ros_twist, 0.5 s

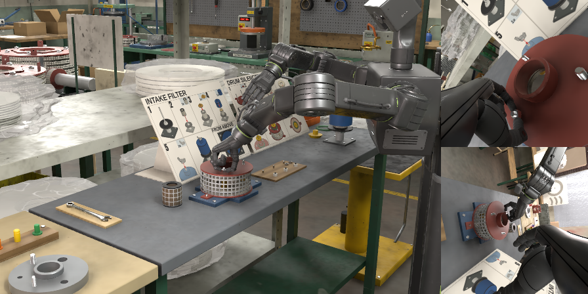R 491 -125 232, 53 -8 -84, 16 99 0, 72, tips 13 -3 104, 18 82 105, 4 81 105, -11 82 102, -23 82 89. L 556 144 84, 4 18 -98, -96 28 1, 4, tips 15 -27 91, 16 -51 91, 6 -37 57, -8 -34 51, -18 -33 46. Base. Camera 387 1690 614, 11 -95 -28, -99 -12 1

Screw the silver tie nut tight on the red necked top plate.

right_twist: {linear: {x: 0.000, y: -0.003, z: 0.000}, angular: {x: 0.00, y: 0.00, z: 0.00}}
right_gripper: {position: 0.072}
right_thumb: {thumb_x: 0.000, thumb_y: 0.000, thumb_z: 0.000}
right_index: {index_x: 0.000, index_y: 0.000, index_z: 0.000}
right_middle: {middle_x: 0.000, middle_y: 0.000, middle_z: 0.000}
right_ring: {ring_x: 0.000, ring_y: 0.000, ring_z: 0.000}
right_little: {little_x: 0.000, little_y: 0.000, little_z: 0.000}
left_twist: {linear: {x: -0.002, y: -0.004, z: -0.001}, angular: {x: 0.02, y: -0.01, z: 0.86}}
left_gripper: {position: 0.000}
left_thumb: {thumb_x: 0.001, thumb_y: -0.029, thumb_z: -0.016}
left_index: {index_x: 0.001, index_y: 0.024, index_z: -0.013}
left_middle: {middle_x: 0.000, middle_y: 0.000, middle_z: 0.004}
left_ring: {ring_x: 0.000, ring_y: -0.002, ring_z: 0.002}
left_little: {little_x: 0.001, little_y: 0.001, little_z: 0.003}
cmd_vel: {linear: {x: 0.000, y: 0.000}, angular: {z: 0.000}}
